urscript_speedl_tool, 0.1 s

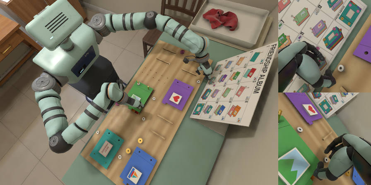R -101 695 191, 0 100 1, 93 0 -38, 14, tips 14 21 91, 14 58 91, 6 36 62. L 278 703 356, 0 100 0, -66 0 75, 15, tips 14 -20 90, 14 -59 91, 5 -37 62. Base. Camera 1551, -12 93 36, 99 13 0

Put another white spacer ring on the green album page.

speedl(in_tool([-0.215, 0.088, 0.011, -0.05, -0.02, 0.16]), a=5) # right
rq_move(211) # right
set_thumb([0.000, 0.000, 0.000]) # right
set_index([0.000, 0.000, 0.000]) # right
set_middle([0.000, 0.000, 0.000]) # right
speedl(in_tool([0.000, 0.000, 0.000, 0.00, 0.00, 0.00]), a=5) # left
rq_move(206) # left
set_thumb([0.000, 0.000, 0.000]) # left
set_index([0.000, 0.000, 0.000]) # left
set_middle([0.000, 0.000, 0.000]) # left
set_base([0.000, 0.000, 0.00])
